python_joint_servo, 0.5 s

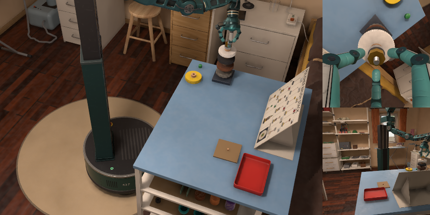R joints -8 59 39 -40 -109 -80, 636 11 261, 0 0 -100, 20 98 0, 50, tips 0 -33 152, 29 17 152, -29 17 152. Torso joints 763. Base. Camera 2 -1736 1545, 10 70 -70, 99 -14 1
arm.servo_j([-0.139, 1.035, 0.678, -0.692, -1.894, -1.402])
arm.gripper.move(0.050)
arm.move_thumb(0.000, -0.033, 0.152)
arm.move_index(0.029, 0.017, 0.152)
arm.move_middle(-0.029, 0.017, 0.152)
torso.move(0.763)
base.move(0.000, 0.000, 0.000)

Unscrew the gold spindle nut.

arm.servo_j([-0.135, 1.091, 0.504, -0.654, -1.855, -1.252])
arm.gripper.move(0.051)
arm.move_thumb(0.000, -0.034, 0.153)
arm.move_index(0.030, 0.017, 0.153)
arm.move_middle(-0.030, 0.016, 0.153)
